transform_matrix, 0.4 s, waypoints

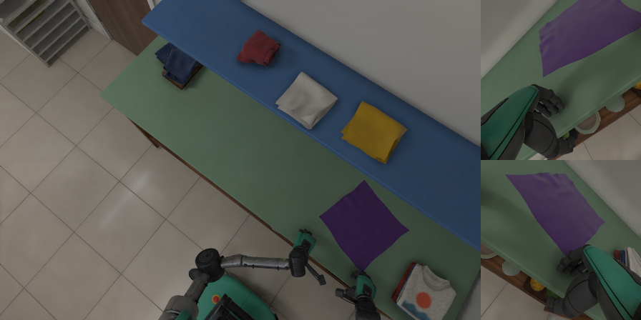R 561 -227 20, -12 0 -99, 99 4 -12, 49, tips 15 14 124, 21 76 125, 4 79 125, -12 81 121, -28 82 109. L 559 7 19, -12 1 -99, -99 5 12, 50, tips 15 -14 124, 21 -79 125, 4 -79 125, -13 -81 122, -27 -82 109. Base. Camera 435 227 1219, 21 17 -96, 60 -80 0
right matrix: -0.039 0.992 -0.123 0.561 0.999 0.039 -0.003 -0.227 0.002 -0.123 -0.992 0.020; gripper: 0.049; thumb: 0.015 0.014 0.124; index: 0.021 0.076 0.125; middle: 0.004 0.079 0.125; ring: -0.012 0.081 0.121; little: -0.028 0.082 0.109
left matrix: -0.050 -0.991 -0.122 0.559 -0.999 0.050 0.009 0.007 -0.003 0.122 -0.993 0.019; gripper: 0.050; thumb: 0.015 -0.014 0.124; index: 0.021 -0.079 0.125; middle: 0.004 -0.079 0.125; ring: -0.013 -0.081 0.122; little: -0.027 -0.082 0.109
base: 0.000 0.000 0.000

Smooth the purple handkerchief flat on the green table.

right matrix: -0.039 0.991 -0.130 0.564 0.999 0.039 -0.003 -0.227 0.002 -0.130 -0.992 0.017; gripper: 0.050; thumb: 0.015 0.013 0.124; index: 0.021 0.079 0.126; middle: 0.004 0.080 0.125; ring: -0.012 0.080 0.121; little: -0.028 0.083 0.109
left matrix: -0.050 -0.991 -0.127 0.563 -0.999 0.050 0.008 0.007 -0.002 0.128 -0.992 0.017; index: 0.021 -0.080 0.125; ring: -0.013 -0.080 0.122
base: -0.002 0.000 0.000
